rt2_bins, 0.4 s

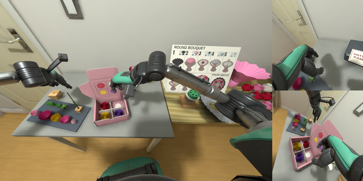R 415 -19 168, 5 12 -99, 69 71 12, 27, tips 15 18 124, 15 77 125, 6 43 74, -10 40 66, -21 39 59. L 570 252 135, 26 -17 -95, -78 -62 -10, 27, tips 15 -18 124, 15 -76 125, 6 -43 74, -10 -41 66, -22 -39 59. Base. Camera 148 -20 487, 64 -18 -75, -23 -97 3

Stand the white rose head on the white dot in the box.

0 168 81 161 97 113 101 181 128 128 128 128 128 128 128 128 128 128 128 128 128 128 128 128 128 128 128 128 128 183 128 128 128 128 128 128 128 128 128 128 128 128 128 128 128 128 128 128
